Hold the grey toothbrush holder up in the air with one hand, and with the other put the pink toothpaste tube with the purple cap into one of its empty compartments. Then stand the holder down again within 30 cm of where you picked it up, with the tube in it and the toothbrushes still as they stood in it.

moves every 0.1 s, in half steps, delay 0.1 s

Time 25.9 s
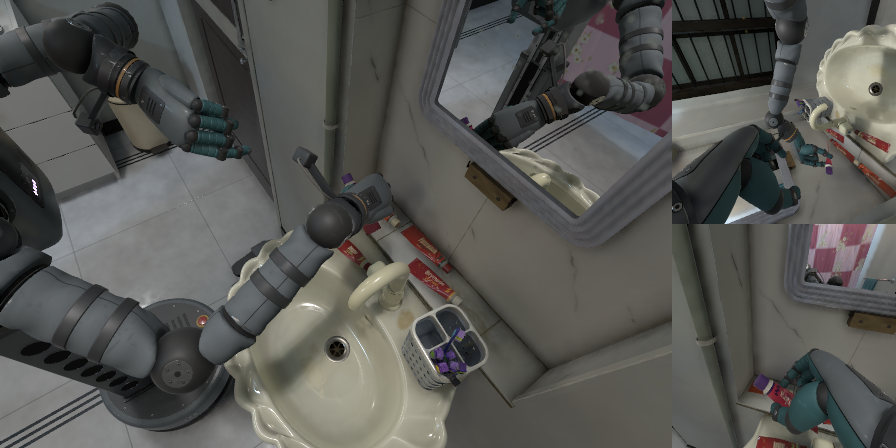C557 R508634355483580558587485547013t515527624i515565625m506545562r490543556l478542551e447623273 L461597351576555536457500590028t515483624i515423625m506456574r490460566l479461560e396591413

R467474485528502518500 L508514483
R470484486528502518500 L511512484
R472492485527502516500 L509514485
R474496485526502515500 L509514485
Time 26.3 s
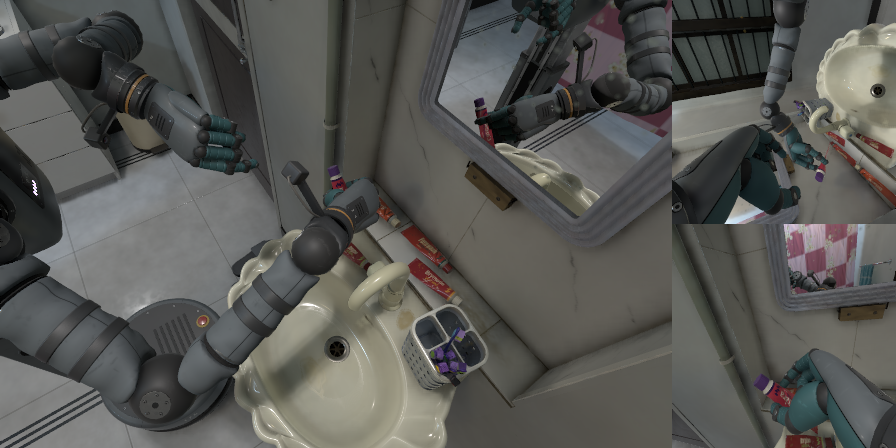C557 R501629352475563574590487542013t515527624i515565625m506545562r490543556l478542551e441627266 L464601347576555536457500590028t515483624i515423625m506456574r490460566l479461560e398593410

R474496485526502515500 L509512485
R473496487527502516500 L508510486
R473496487525502517500 L506510487
R473498487525502517500 L505510490
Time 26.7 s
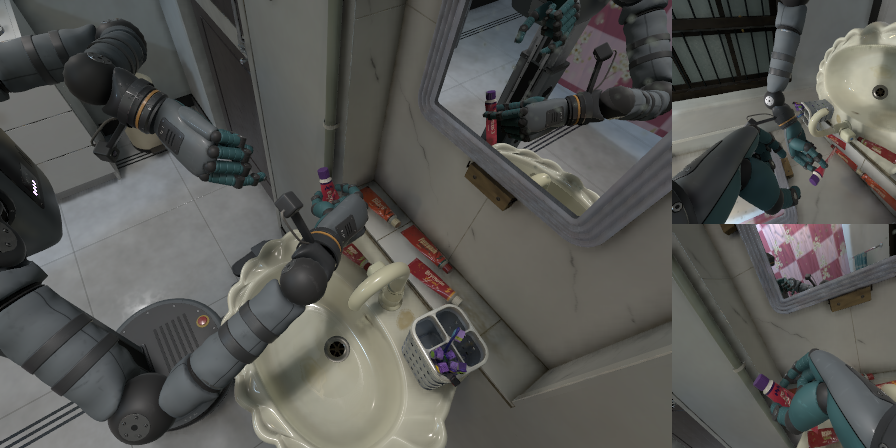C557 R495627349470543585592489537013t515527624i515565625m506545562r490543556l478542551e435632262 L467603343576554536457500590028t515483624i515423625m506456574r490460566l479461560e400595407

R473498487526504515500e468524490 L505510490e505498490
R471496488526504515500 L504508491e505492490
R471496488525502517500 L502506492e502490496
R474498488527502516500 L503504493
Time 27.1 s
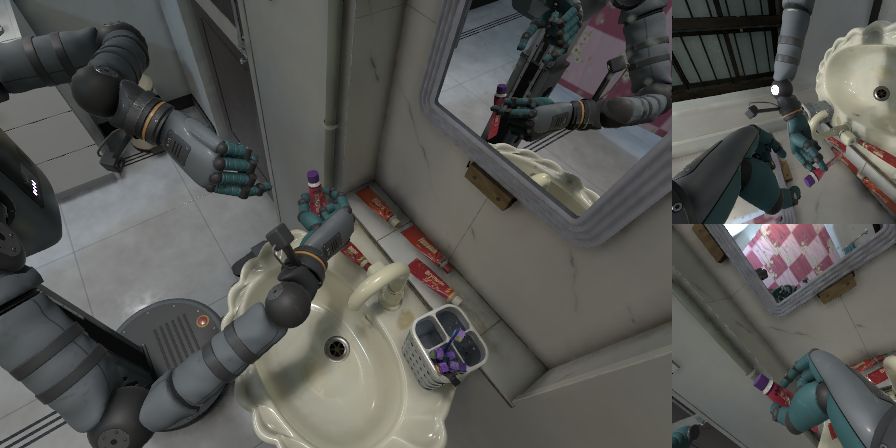C557 R490626347469522593594494533013t515527624i515565625m506545562r490543556l478542551e426638260 L468606341576555536457500590028t515483624i515423625m506456574r490460566l479461560e401594405

R474498488526502515500 L503504493
R477498491519502512500 L501504494
R481496493514500508500 L500502496
R488498496508500505500
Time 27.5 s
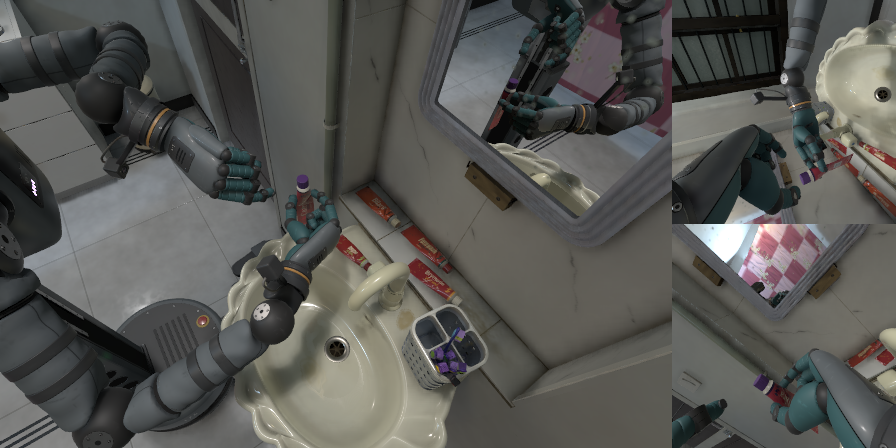C557 R485625344469503595595498531013t515527624i515565625m506545562r490543556l478542551e419643261 L470607339576554536457500590028t515483624i515423625m506456574r490460566l479461560e402594404

hold
L497500502
hold
L499500503t500498500i500502500
L511508507t500496500i500503500r500500499l500500499e497496507
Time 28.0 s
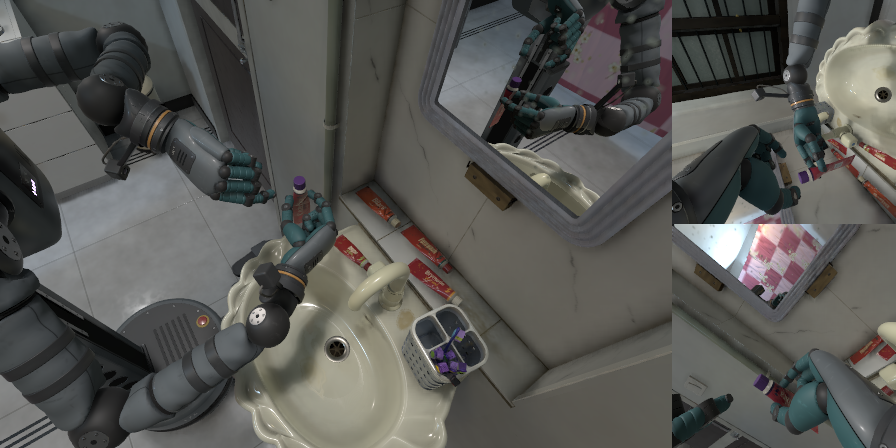C557 R485625344469500595595498531013t515527624i515565625m506545562r490543556l478542551e418644261 L470607339576554536457500590028t515483624i515423625m506456574r490460566l479461560e402594404

L526518515500502500500t500491499i500508499m500500498r500500498l500500498e497498507
L533522519t500498500i500501500m500500499r499500500l501500500
L535522518498502501500t500502500m500500501r500500501l500500501
L530520514m500500501r500500501l500500501
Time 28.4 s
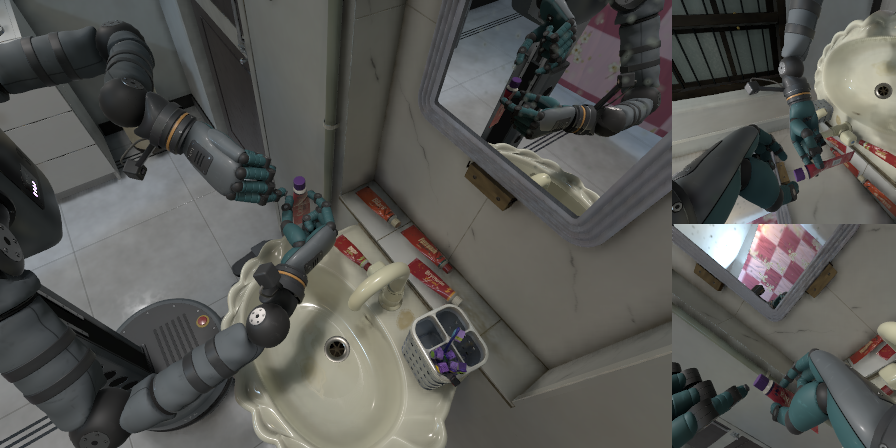C557 R485625344469500595595498531013t515527624i515565625m506545562r490543556l478542551e419644261 L475610342576555536457500590019t515477624i516429625m506456573r490460565l479461559e401594405

L522516512500502500500
L518514510
L515512509
L507506507
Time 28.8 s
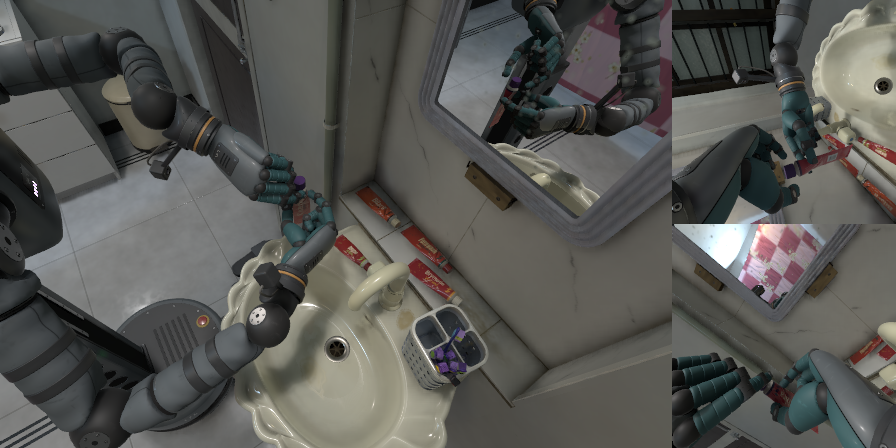C557 R485625344469500595595498531013t515527624i515565625m506545562r490543556l478542551e419644261 L482615345576555535458500591024t515481624i516426625m506456574r490460566l479461560e401597405

L499500503
hold
Lt500497500i500502500
Lt500494500i500504500
Li500504500
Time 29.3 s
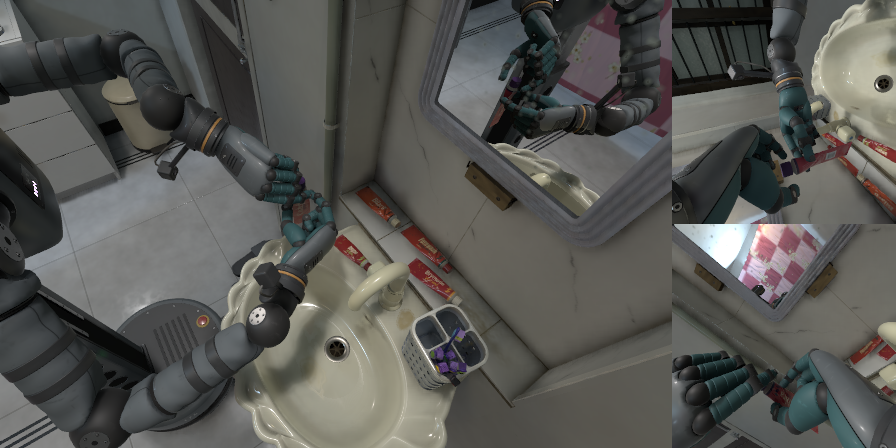C557 R485625344469500595595498531013t515527624i515565625m506545562r490543556l478542551e419644261 L483615345576555535458500591022t515479624i516427625m506456574r490460566l479461560e401598405

Lt500496500i500504500
Lt500496500i500504500
Lt500496500i500504500
Lt500496500i500504500
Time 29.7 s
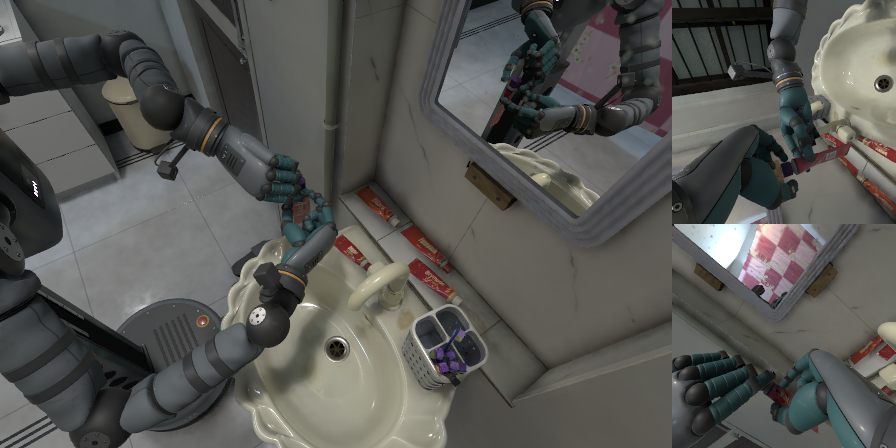C557 R485625344469500595595498531013t515527624i515565625m506545562r490543556l478542551e419644261 L483615345576555535458500591014t515473624i516432625m506457574r490460566l479461560e401598405

Lt500496500i500504500
Lt500496500i500504500
Lt500496500i500505500
Lt500496500i500505500
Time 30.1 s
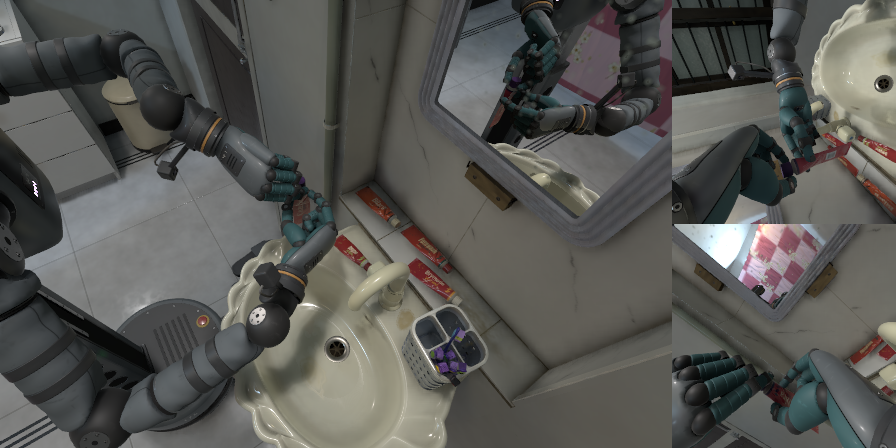C557 R485625344469500595595498531013t515527624i515565625m506545562r490543556l478542551e419644261 L483615345576555535459500591007t515469624i516436626m506457574r490460566l479461560e401598405

Lt500497499i500503499
Lt500492497i501508497m500500498r500500498l500500498
Lt501487495i502513495m500500497r500500497l501500497
Lt501486496m500500497r500500497
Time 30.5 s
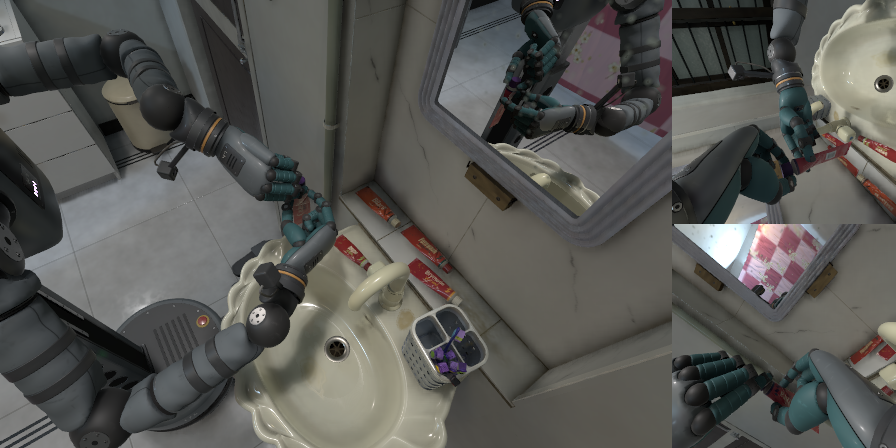C557 R485625344469500595595498531013t515527624i515565625m506545562r490543556l478542551e419644261 L483615345576555535459500591005t515468624i516438625m506456573r490460565l478461559e401598405

Li502513496m500500497r500500497l501499497
Lt501489497i502511497m500500497r500500497
Lt500494498i501506498m500500497r500500497l500500498
Lt500495499i500505499m500500497r500500497l500500498
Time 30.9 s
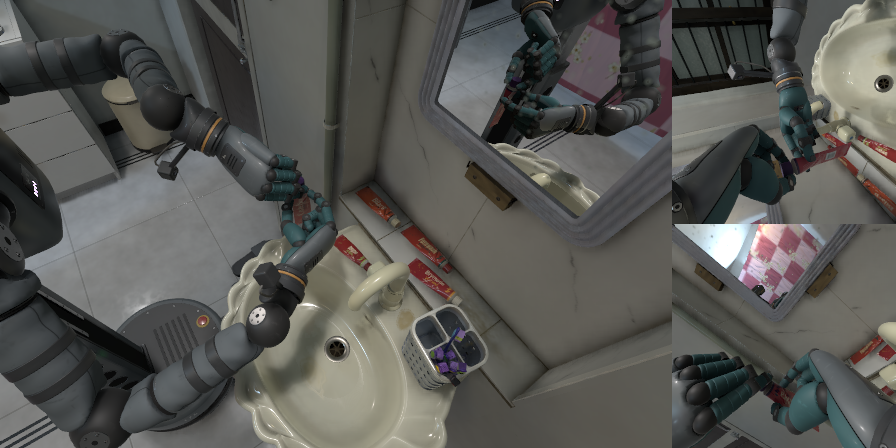C557 R485625344469500595595498531013t515527624i515565625m506545562r490543556l478542551e419644261 L483615345576555535458500591005t515467624i516438625m506456569r490460561l479460555e401598405

Lm500500497
Lm500500497r500499498l500499499
Rt500507499i501494499 Li501506498l500499499
Rt499500500i500499500
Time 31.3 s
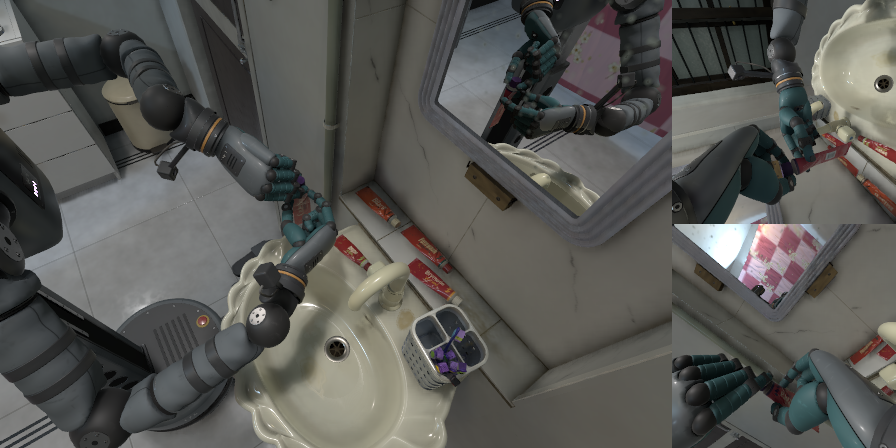C557 R485625344469500595595498531013t515527624i515565625m506545562r490543556l478542551e419644261 L483615345576555535459500591006t515468624i515438626m507456565r490459558l479460553e401598405

Rt500499500i500501500
Rt500499500i500501500
Rt500498500i500502500
Rt500498500i500502500
Rt501493500i500508500m500499504r500500503l500498503
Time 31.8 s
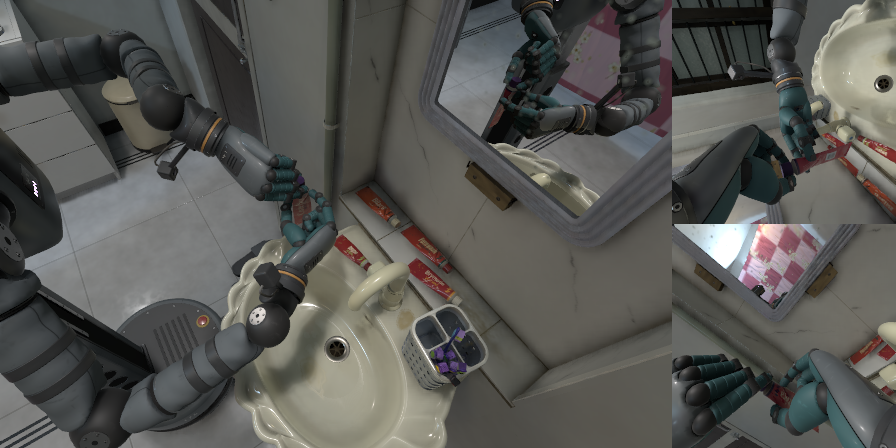C557 R485625344469500595595498531018t514524624i515568625m506545562r490543556l478542551e419644261 L483616345576555535458500591006t515468624i515438625m507456565r490459558l478459553e401598405

Rt501495500i500507500m500498507r500499504l500499503
Rm500498507r500498507l501498506
Rm500500506l500499503
R501498490m500500505r500501503l500500503
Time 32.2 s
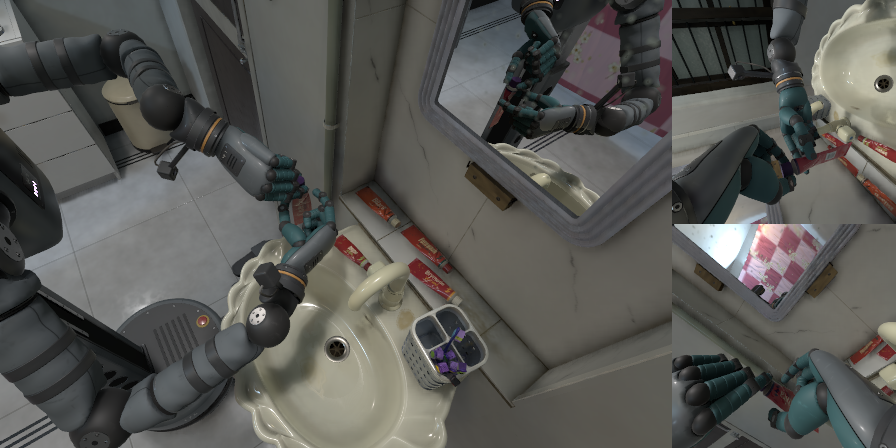C557 R485625344469500595595498531025t515519624i515575625m506543570r490541563l478540556e419644261 L483615345576555535458500591006t515468624i515438625m507456565r490459558l478459553e401598405

R509498469r500500502l500500502
R516498447r500500502
R520498431500502500500r500499502
R522498427500512500500l501500501
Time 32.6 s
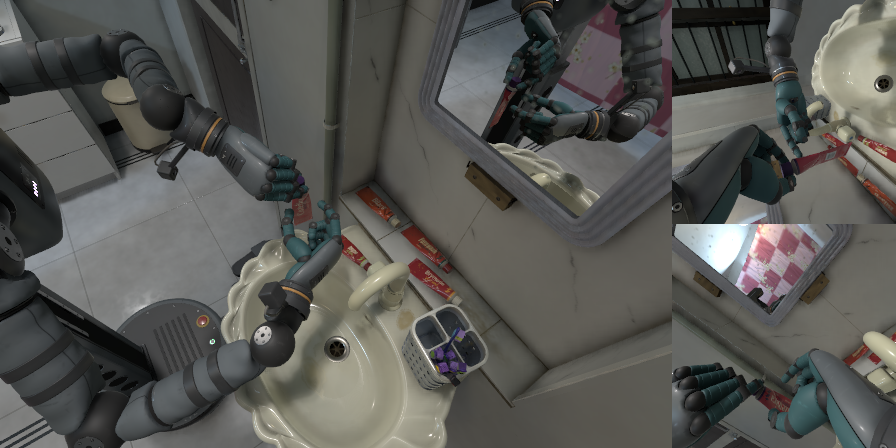C557 R488625333470500595595498530025t515519624i515575625m506543574r490541565l478540558e418643259 L483615345576555535459500591006t515468624i515438625m507456565r490459558l478459553e401598405

R521498432498522501500
R517496444497530502500
R514496455497534502500l500499501
R513496461497534502500
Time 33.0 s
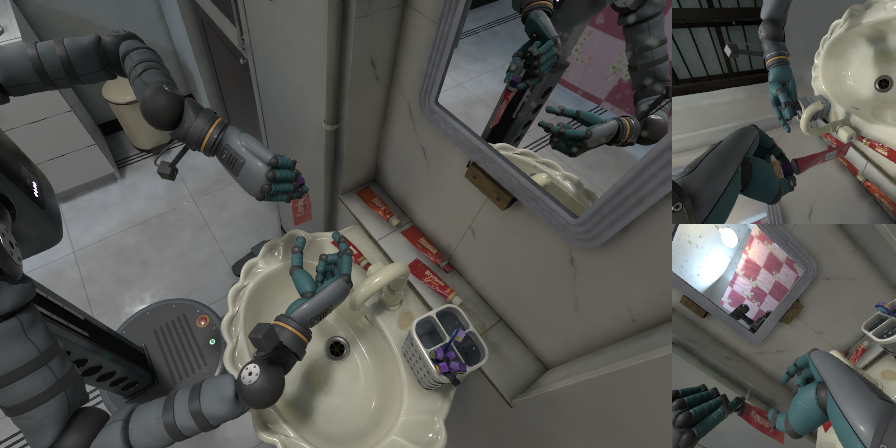C557 R494625320491502600600500509025t515519624i515575625m506543574r490541566l479539559e411642253 L483615345576555535459500591006t515468624i515438625m507456565r490459558l478459553e401598405

R513496461495534503500e469480470
R513496461495536503500e471472466
R513496461497536502500e477466463
R513496464497534502500e484458460
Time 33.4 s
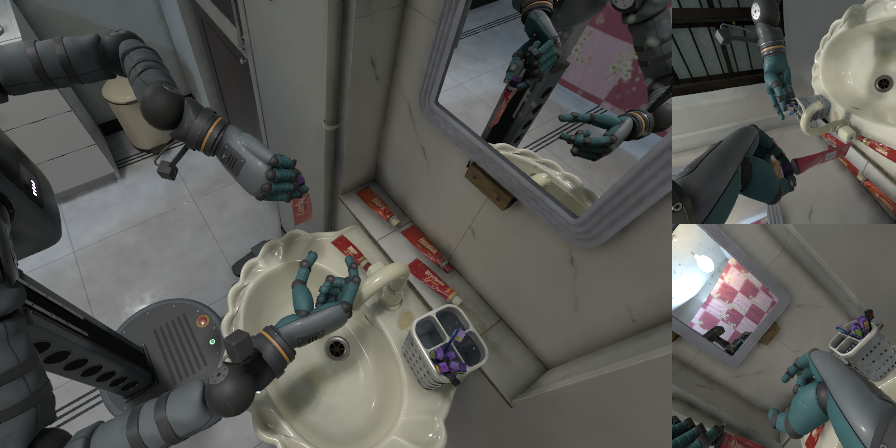C557 R498624311518505598598502482025t515519624i515575625m506543574r490541566l479539560e404636246 L483615345576555535459500591006t515468624i515438625m507456565r490459558l478459553e401598405

R509496473497528502500e492458465
R505494478498522501500e493486488
R507494474497524499500e484536524
R513496468496532500500e483570556
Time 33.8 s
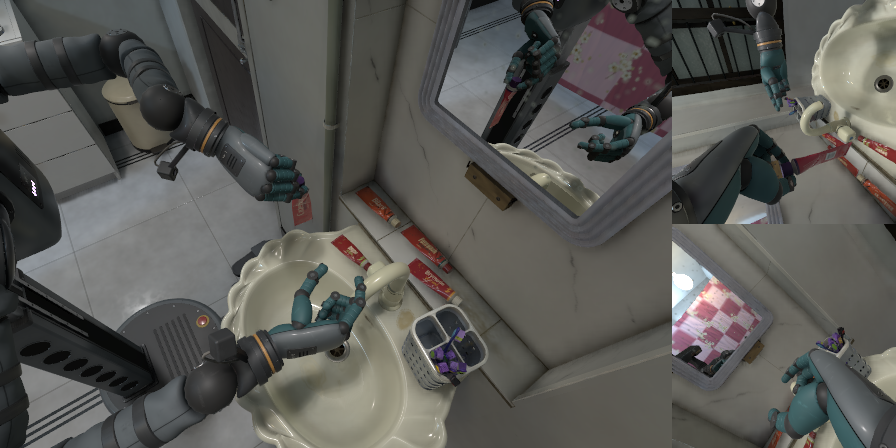C557 R501624304537508593593502463025t515519624i515575625m506543574r490541566l479539560e400635244 L483615345576555535459500591006t515468624i515438625m507456565r490459558l478459553e401598405

R515502464497536502500
R517510463497536502500
R518520465497534502500
R519530467497532502500
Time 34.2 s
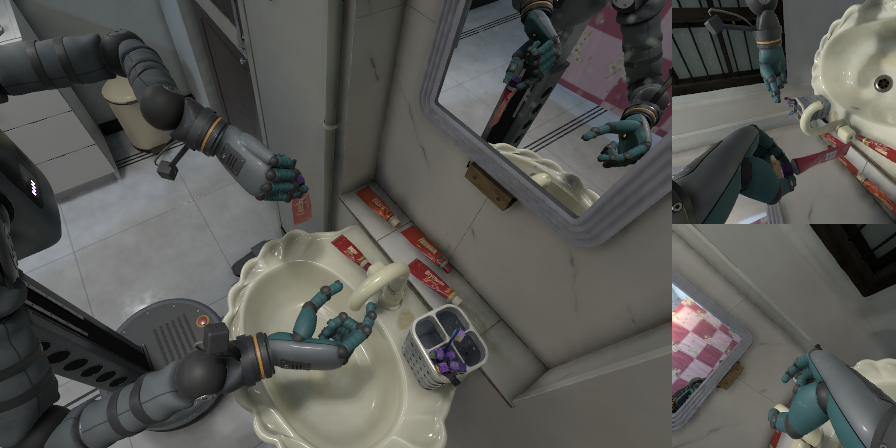C557 R506626295560511579579503439025t515519624i515575625m506543574r490541566l479539560e398649260 L483615345576555535458500591006t515468624i515438625m507456565r490459558l478459553e401597405

R522542467497532502500
R522550467497532502500
R523558469497530502500
R524564471494528502500
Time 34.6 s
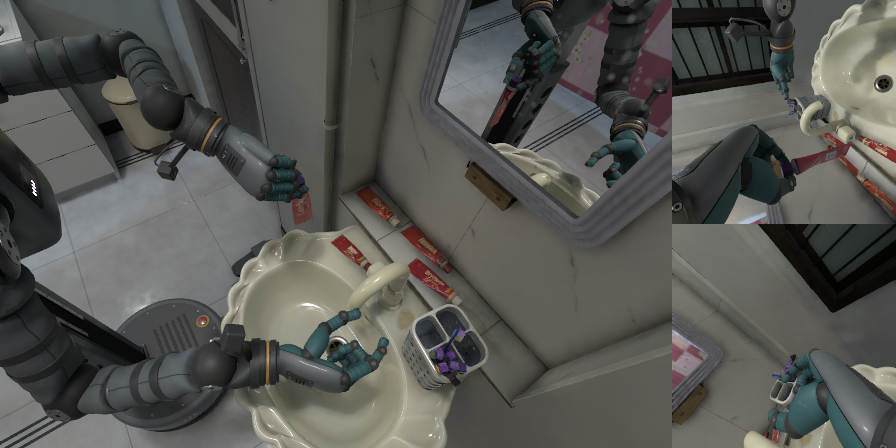C557 R513637287577514562563503422025t515519624i515575625m506543574r490541566l479539560e398657276 L483615345576555535458500591006t515468624i515438625m507456565r490459558l478459553e401597405

R524568471496528500500
R524568471497528502500
R520558476497524502500
R515544483498518501500
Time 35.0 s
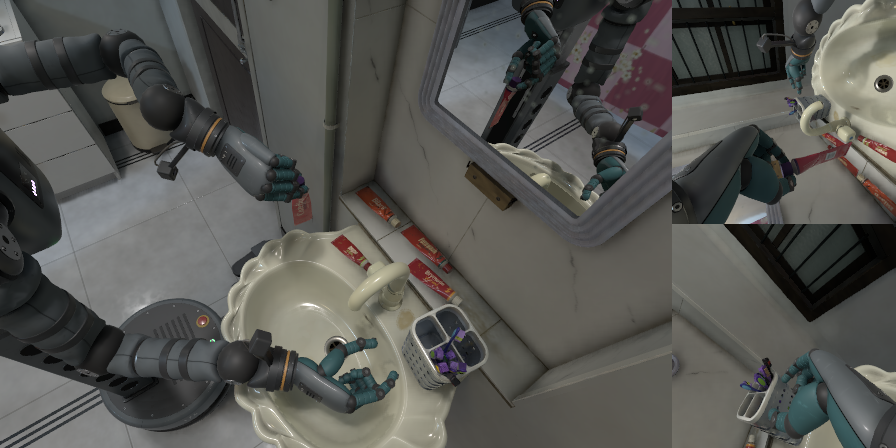C557 R519652280587517546546501411025t515519624i515575625m506543574r490541566l479539560e401660292 L483615345576555535458500591006t515468624i515438625m507456565r490459558l478459553e401597405

R510526489498512501500
R501508494
hold
hold
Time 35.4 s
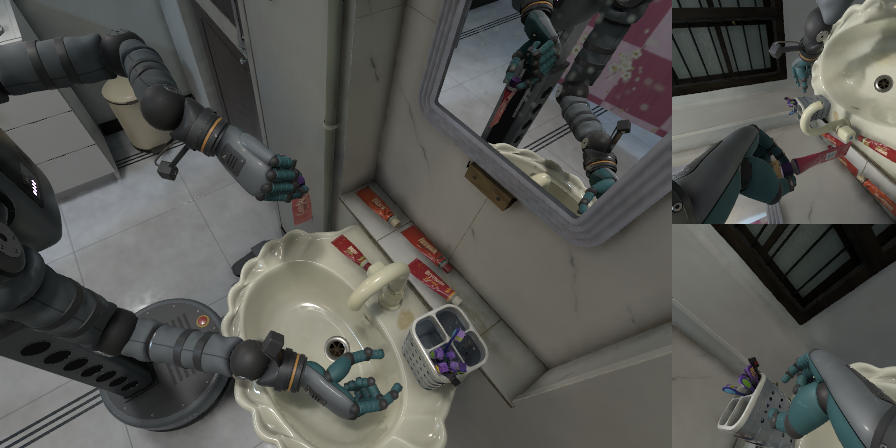C557 R520656279590518541541500409026t515519624i515575625m506543574r490541566l479539560e403659296 L483615345576555535458500591006t515468624i515438625m507456565r490459558l478459553e401597405

hold
Rt500497501i500504500m500501502
R498498501t500484501i501519498m499506515r500500507l500500502
Rt498467497i503538491m498531536r498511532l500501518
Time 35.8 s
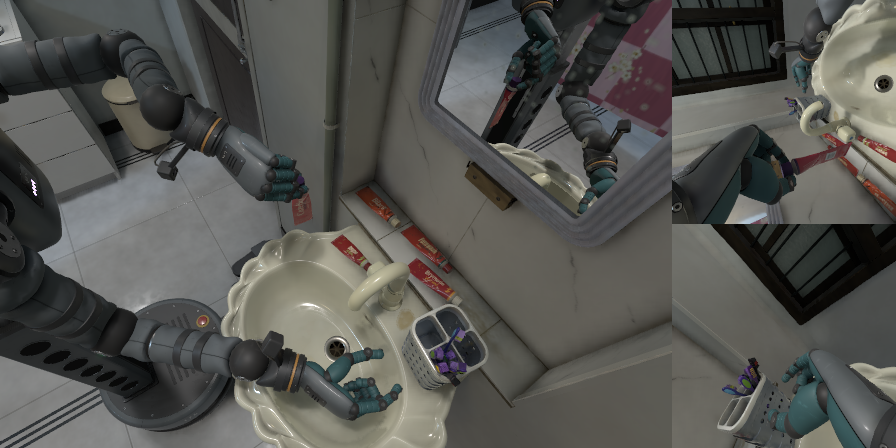C557 R520656279590518541541500409035t515513625i515582625m506544579r490540567l479539560e403659296 L483615345576555535459500591006t515468624i515438625m507456565r490459558l478459553e401597405

Rt499456487i505545484m498559537r496548548l496525542
Rt500465484i505531486m499571518r497583530l490565536
Rt501478485i503517490m500557497r499570507l489581503
Rr501537492l494554486
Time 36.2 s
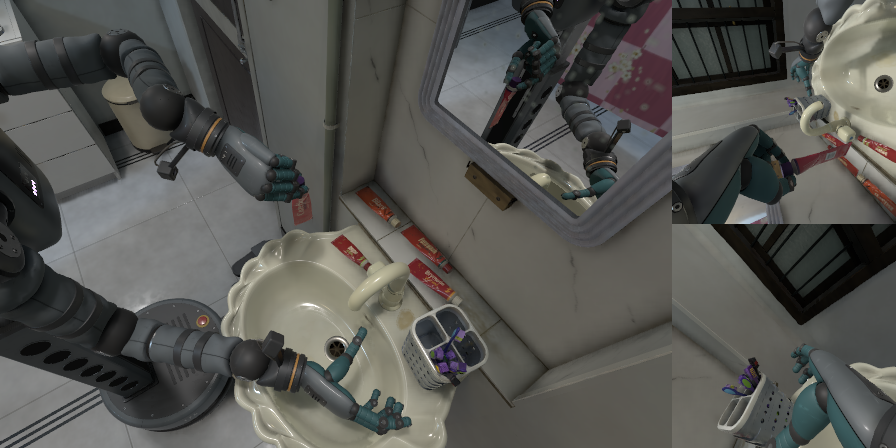C557 R520656279590518541541500409096t515467610i520627609m504619613r487614613l469600603e403659296 L483615345576555535458500591006t515468624i515438625m507456565r490459558l478459553e401597405

Rr501516492l501522485
Rt501500500i501499501m500501500r501507497l502506494
R505506504t500504504i500494505m500496504r500499503l503498502
R518520510t500505505i500494505r500496504
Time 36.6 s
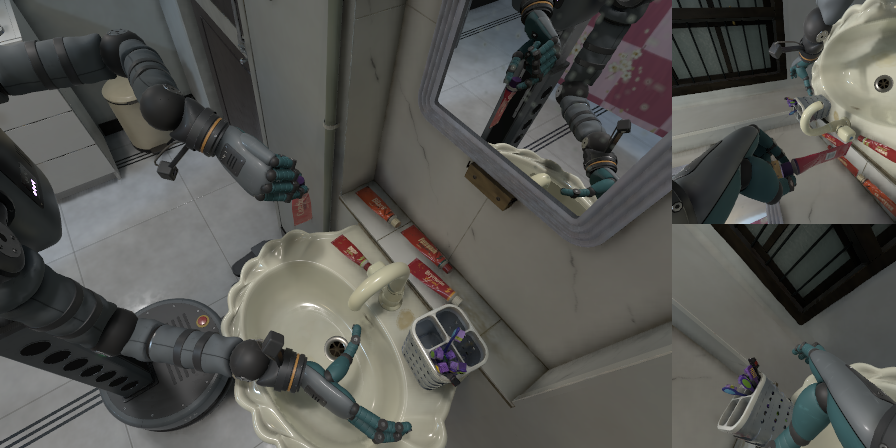C557 R521656279590518541541500409096t515465608i521628608m504629609r488629606l470622587e403659296 L483615345576555535459500591006t515468624i515438625m507456565r490459558l478459553e401597405

R531532516t500505504i500494504m500495504r500495504
R539538520t500504503i500496503m500495504r500496503
R542540521t500503502
R542536521r500499501
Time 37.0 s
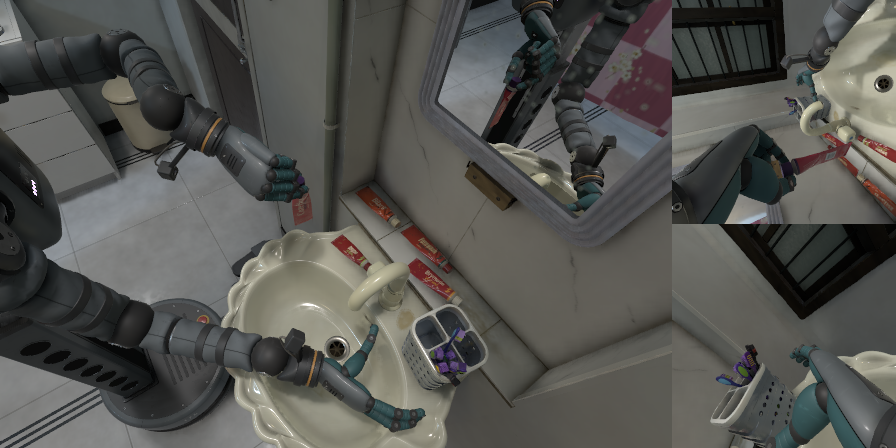C557 R530665283590517541542500409096t515471613i521621614m504622615r488622612l471618591e412657300 L483616345576555535458500591006t515468624i515438625m507456565r490459558l478459553e401597405

R539528520i500499501
R533516519t500505503i500496502m500497501
R530508517500500500500t500501500i500499500m500499500
R526504515i500501499m500501500
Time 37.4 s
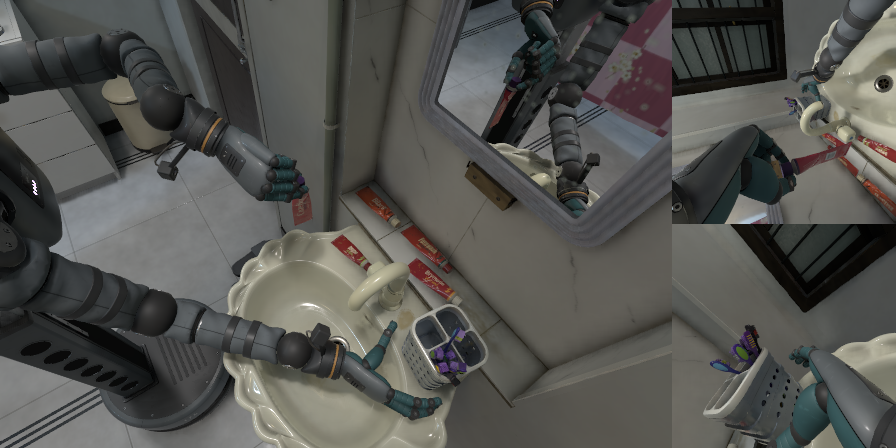C557 R539670287590517541542500409096t515475615i521618616m504620616r488622612l471618591e421653303 L483615345576555535459500591006t515468624i515438625m507456565r490459558l478459553e401597405

R523502514t500498499
R522500512
R515500509
hold
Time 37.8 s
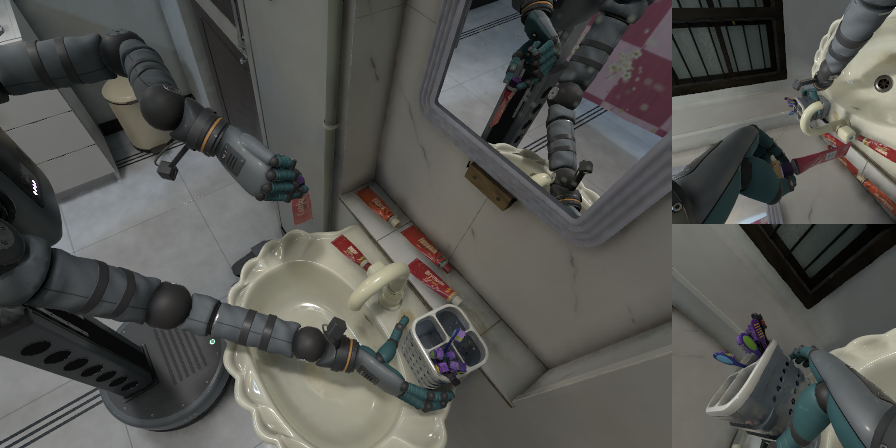C557 R544671289590517541542500409096t515473614i521620614m504622616r488622612l471618591e427649305 L483615345576555535458500591006t515468624i515438625m507456565r490459558l478459553e401597405

hold
Ri500501499m500499500r500499501l500499501
Rt500505503i500497503m500494504r500495504l500495504
Rm500495504r500494504
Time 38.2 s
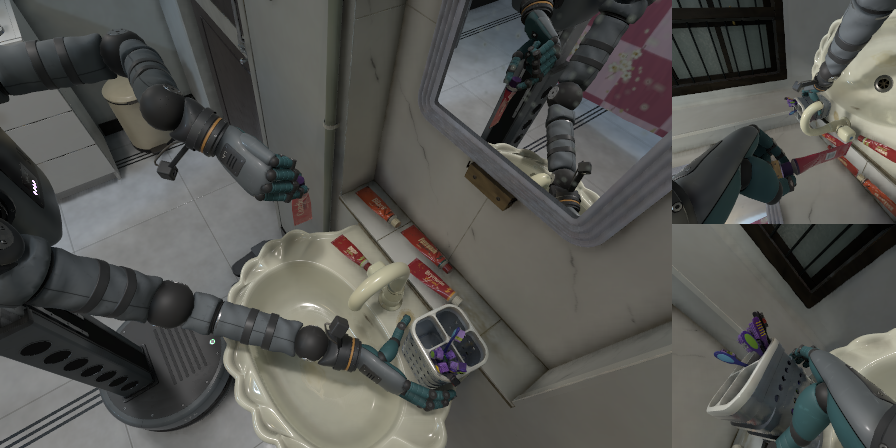C557 R544671290590517541542500409096t515474615i521620615m504620617r488620614l472616593e427649305 L483615345576555535458500591006t515468624i515438625m507456565r490459558l478459553e401597405

Ri500496503m500495503r500494504l500496504
Rt500502501i500494504m500495503r500494504l500496504 Lt500493498i501505499r499499500
Ri500494503m500495503r500494503
Rt500502501i500494503m500495503r500494503l500496503
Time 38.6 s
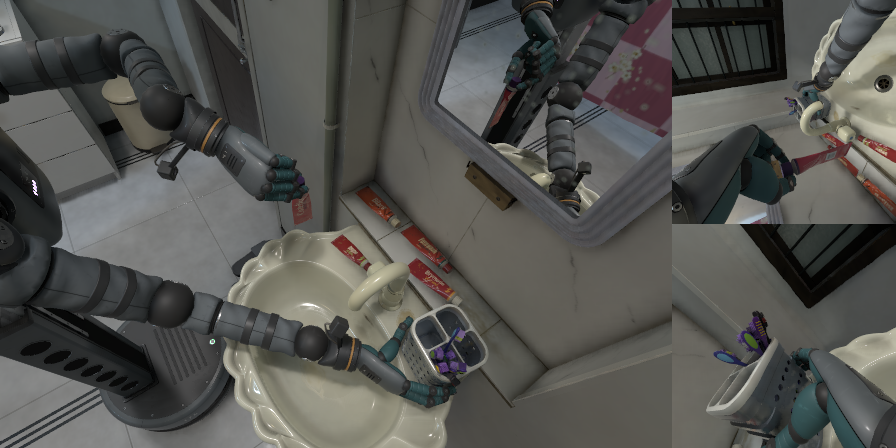C557 R544671290590517541542500409096t515478618i521615619m504614621r488613618l471611598e427649305 L483615345576555535458500591005t515467624i516438625m507456565r490458558l478459553e401597405

Rt500503502i500495503m500495503r500494503l500494504
Rt500503502m500495502l501493505
Rt500503502i500499501m500495502r500495501
Rt500505503i500501499m500495501r500495500
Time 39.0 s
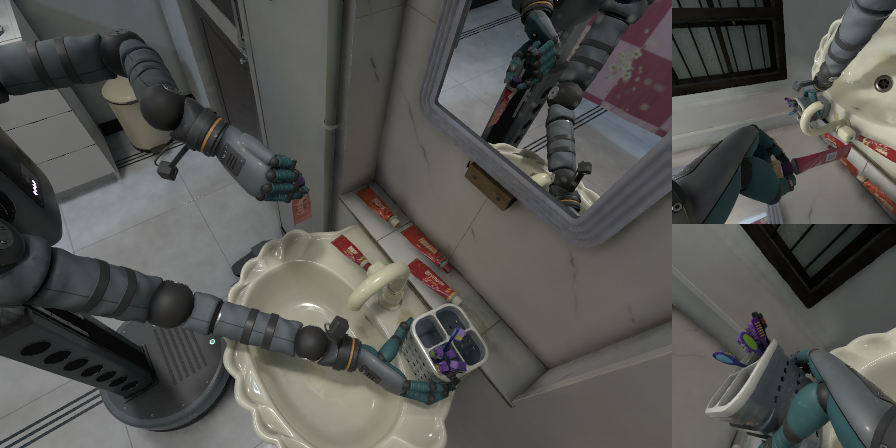C557 R544671289590517541542500409096t515482620i521610622m504607625r488607622l472604602e427649305 L483615345576555535459500591005t515467624i516437626m507456565r490458558l478459553e401597405

Rt500505503i500502499r500495500l500496502
Rt500506503m500495500r499500500l500496502
Rt500511503i500495502m500497500r500498500l499502499
Rt500526505i500486504m500493501r500496501
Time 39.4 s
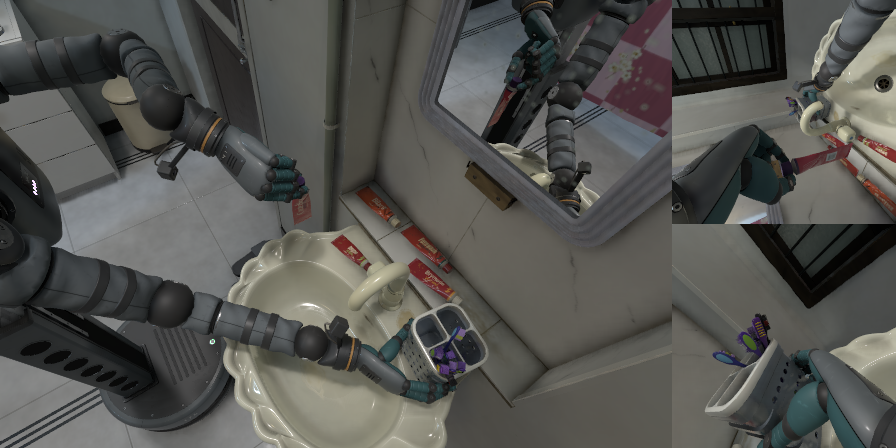C557 R544671290590517541542500409096t515485622i521610622m504605625r487604621l473597606e427649305 L483615345576555535458500591005t515467624i516437626m507456565r490458558l478459553e401597405

Rt500540504i500479505m500487502r501493502
Rt500541502i500480504m500485501r500491502l500502499
Rt500544503i499478506m500480500l500497501
Rt500544503i499477506l500498501
Rr501492502l500499500
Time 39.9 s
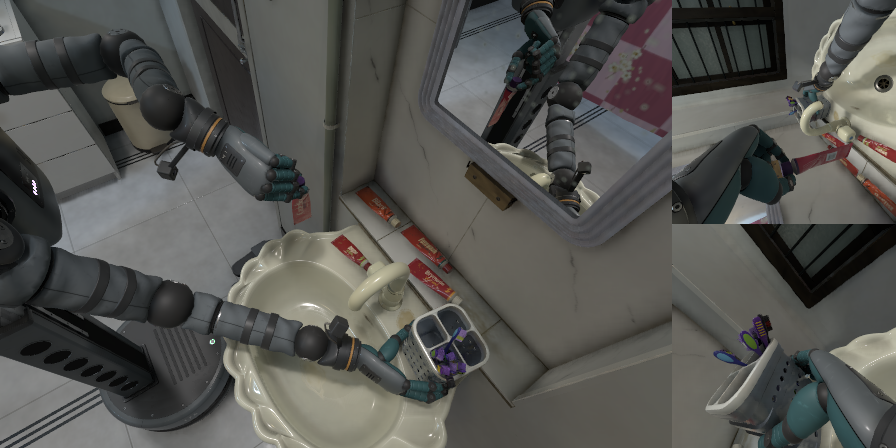C557 R544671290590517541542500409096t515488623i521608623m504604625r487604622l472598605e427649305 L483615345576555535458500591005t515467624i516437626m507456565r490458558l478459553e401597405

Rm501482500l500506497
hold
L492486503
L486466509500502500500
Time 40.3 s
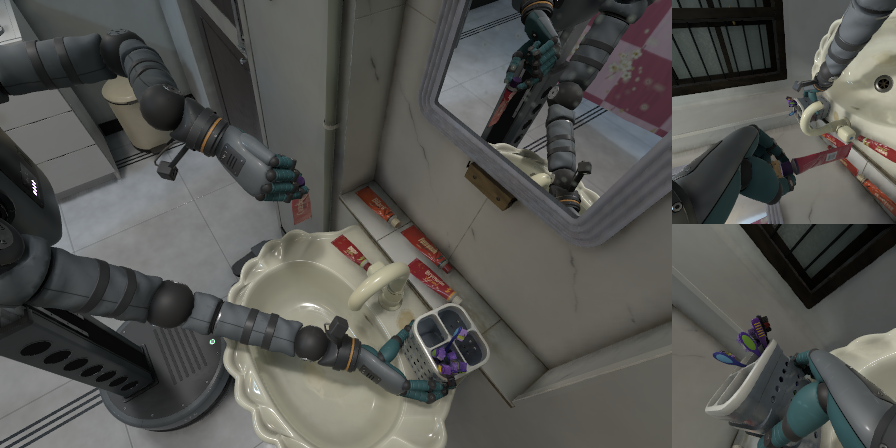C557 R544671289590517541542500409096t515487623i521608623m504604625r488603622l472604603e427649305 L483615345576555535459500591005t515467624i516437626m507456565r490458558l478459553e401597405

R497484499t499545503r500494501l500498501 L481444514500504500500
R494462499499500498500e503500501 L475426520500506500500e486454523
R492436498498496497500e489508493 L470412524497506499500e483448525
R488416500499492498500r501493501l500502499e484514479 L467406526497504499500e482450521
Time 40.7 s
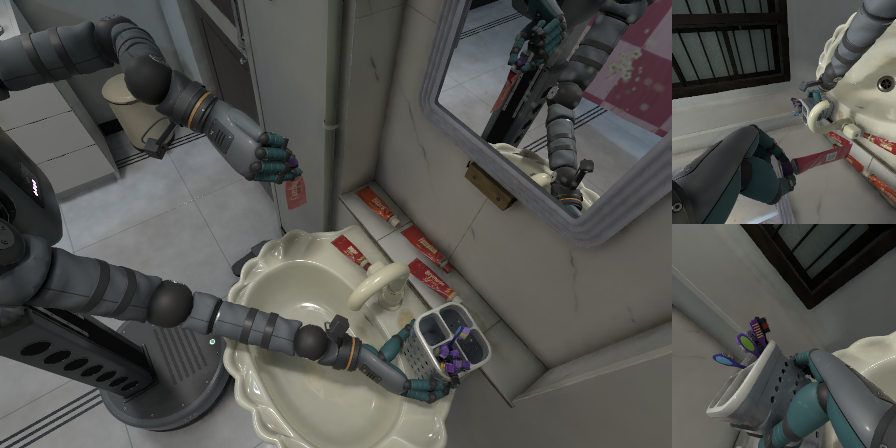C557 R544666289589517541542499409096t514487623i521608623m504604625r487604622l472602603e425651305 L480602349577555532462500592005t515467624i516437626m507456565r490458558l478459553e398588410

R487406501501490497500e490512466 L467406526500504500500e482454516
R489402505501488497500e498504459 L470408524500506500500e482454513
R490404506499486498500t501545503l500499501e506498454 L470408524497506499500
R489404509500484500500e512494452 L471408525497506499500
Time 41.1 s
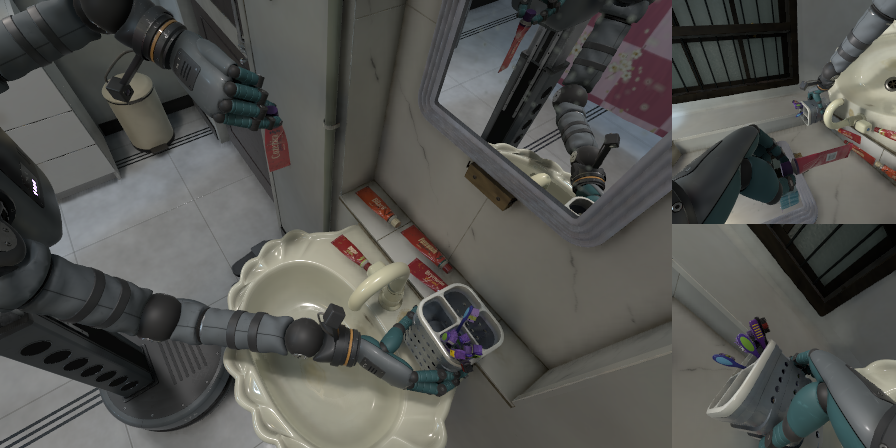C557 R542649290587516547548499412096t514487623i521608623m504604625r487604622l472604602e423653299 L474584353578556528465501594005t515467624i516437626m507456565r490458558l478459553e395580413

R484404512500484500500e516490454 L488420519
R480406517499482498500e517486456 L518440510500504500500
R472416527501478497500e514486458 L542468499500504500500
R462428541499476498500e507488462 L554496492499504498500i501507498
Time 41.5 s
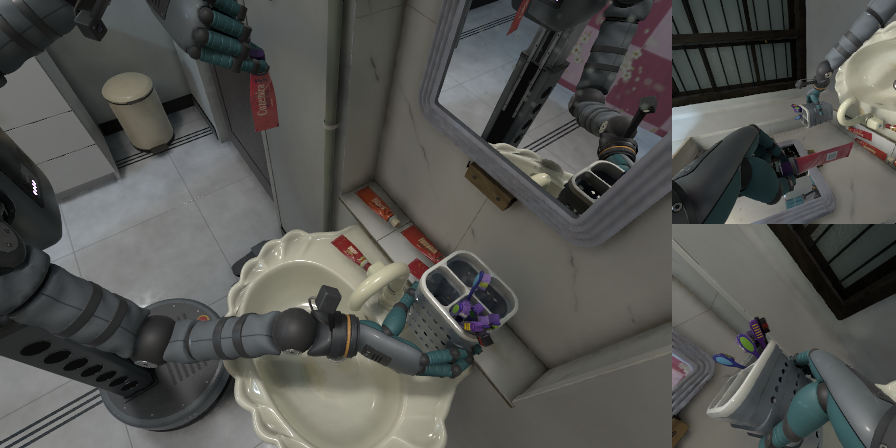C557 R538626294579516559560499420096t514487623i521608623m504604625r487604622l472603603e426650286 L474566357579556524469502595005t515467624i516437626m507456565r490458558l478459553e394571410

R452446551500474500500 L551512491t501493498i501509498m500499499r500499499
R444464561502472499500 L541514493t501491497i501510497l500499499
R438482567501472497500 L523508495t501493498i501508498m500499499r500499498e511498479
R438494570499472498500 L506502498t500495498i500506498r500500499
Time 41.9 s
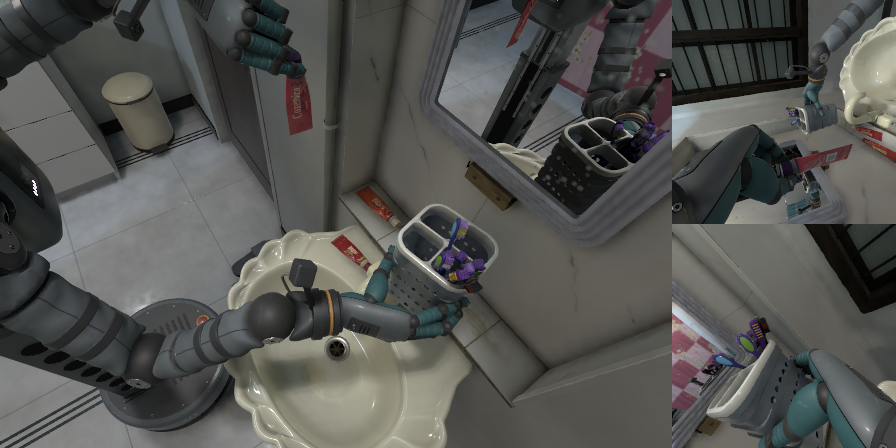C557 R527616307565516574575499434096t514487623i521608623m504604625r487604622l472603603e423651281 L486568355579556523471503596005t515467624i516438625m507455564r490457557l478459552e398571404

R441498571500472500500t502544503i499477505r501492501l500501500 Lt500495499i501506498m500500501
R441500571500474500500 Lr500500501l501501501
R439502569502474499500i499478505l500499501
R439502569502472499500l500497501
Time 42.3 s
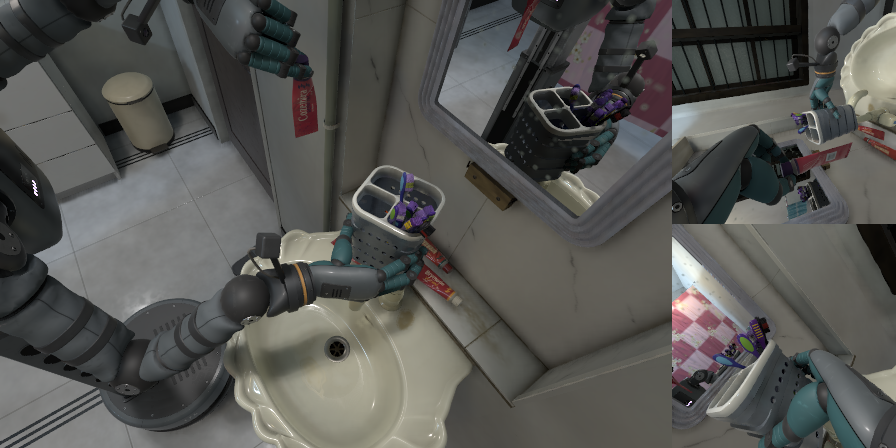C557 R514616324549516586587499451096t514487623i520607624m504604625r487603622l472602603e418653280 L486568355580556523470503595006t515467624i516438625m507455565r490457557l478459552e398571404

R442502570499472498500e491500489
R445502570499472498500m501482500r501492502l500503498e495498492
R449506570500472500500l500506497e500498496
R452510570500472500500
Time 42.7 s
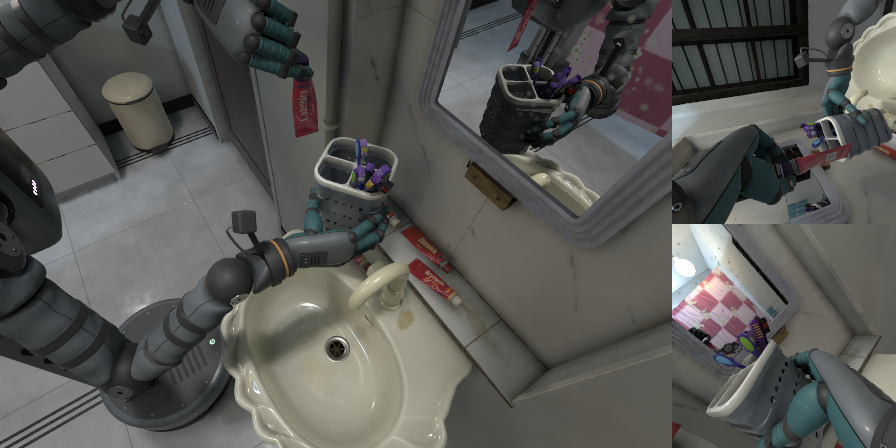C557 R501617340530516594595499470096t515487623i520607623m503604625r487603622l472602603e416653279 L486568355580556523470503596006t515467624i516438625m507455565r490457558l479459553e398571404

R461510562500474500500
R471506547502480499500l500499501
R480502529502488499500
R490500511 L494498499
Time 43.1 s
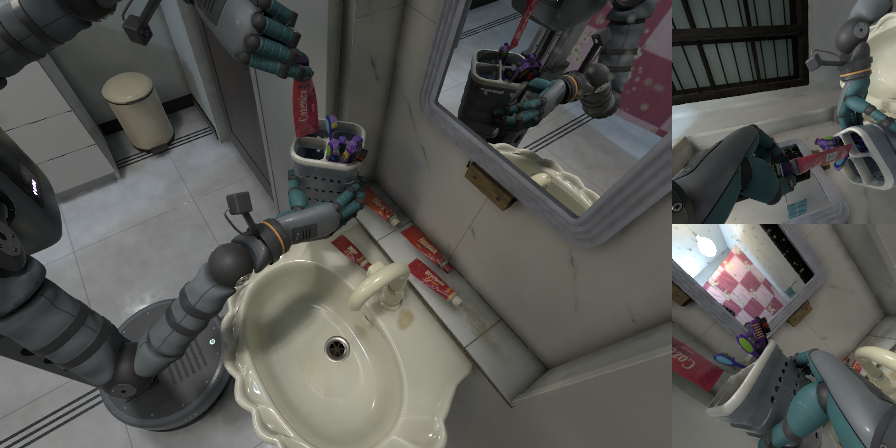C557 R494620352513516598599499487096t515487623i520607623m503604625r487603622l472605602e417653279 L486568355580556523470503595006t515467624i516438625m507455565r490457558l479459553e398571404

Rl500498501
hold
Rt500544503i499479505l500498501
Rm501481500l500497502
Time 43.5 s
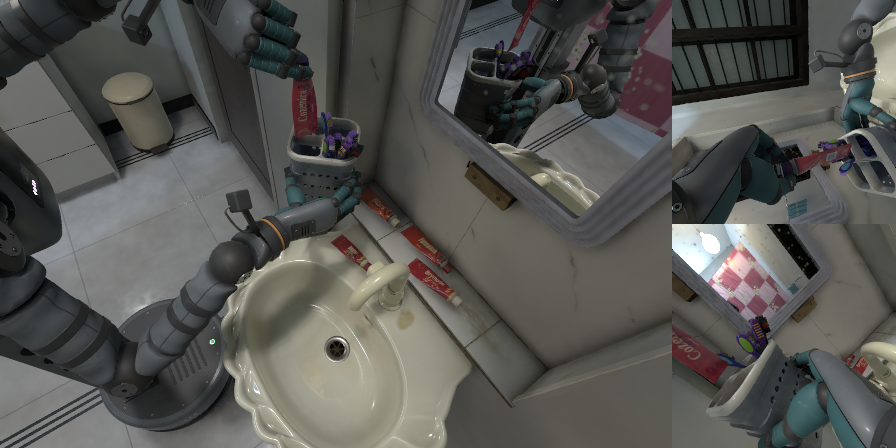C557 R493620353512516598599499488096t515487623i520607623m503604625r487603622l472601604e417653279 L486568355580556523470503595006t515467624i516438625m507455565r490457558l479459553e398571404

L496502500
Rl500498501 L494510502
L492518503
L492522503
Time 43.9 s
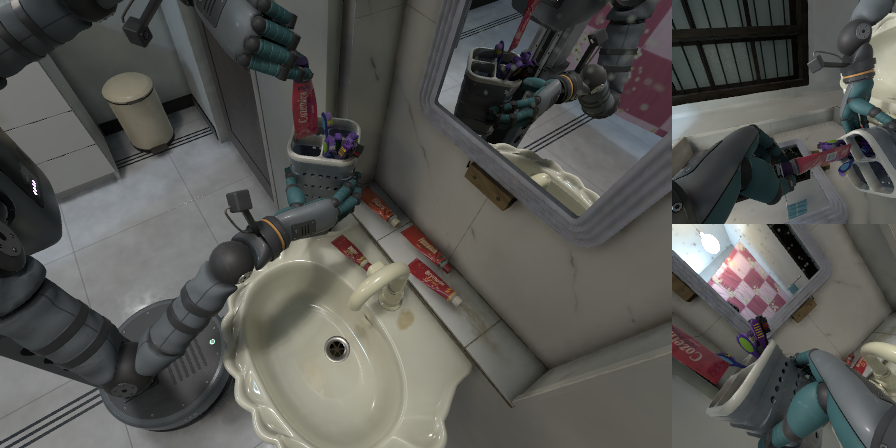C557 R494620353512516598599499488096t515487623i520608623m503604625r487603622l472598606e417653279 L486570355580556523471503596006t515467624i516438625m507455565r490457558l479459553e398572405

L494526502
L496530500
L496532500
L498542501499500503500
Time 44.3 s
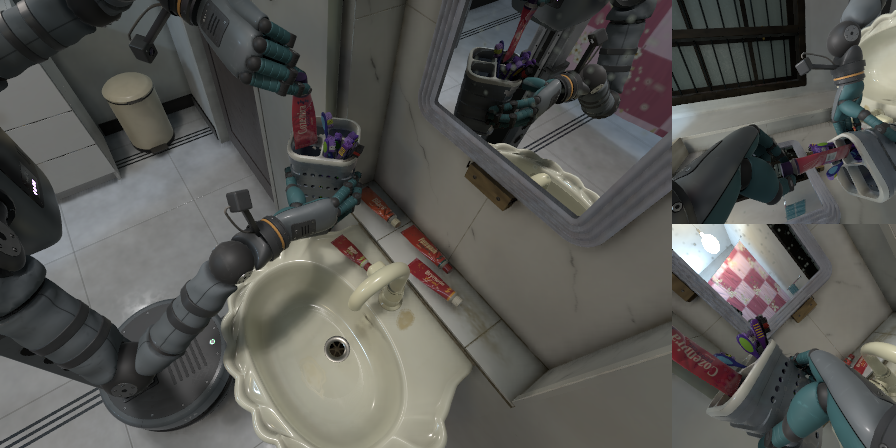C557 R494620353512516598599499488096t515487623i520608623m503604625r487603622l473597606e417653279 L486576355580556523470503595006t515467624i516438625m507455565r490457558l479459553e398576407

Ri500479505 L498552501
Rt499543503 L500556500501502502500
L500556500501502502500
L497556499500502504500
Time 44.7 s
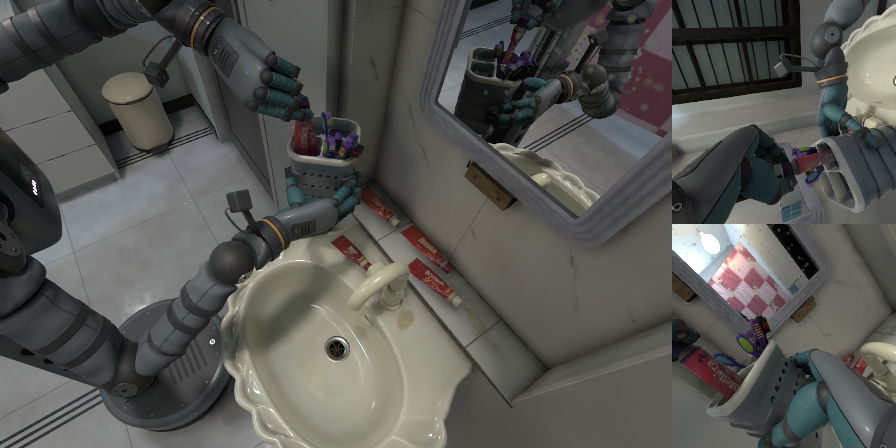C557 R494620353512516598599499488096t514487623i520607623m503604625r487603622l473597606e417653279 L486588355579557523471502596006t515467624i516438625m507455565r490457558l479459553e398583409

L497552499
L498540501
L496528500
L494514499
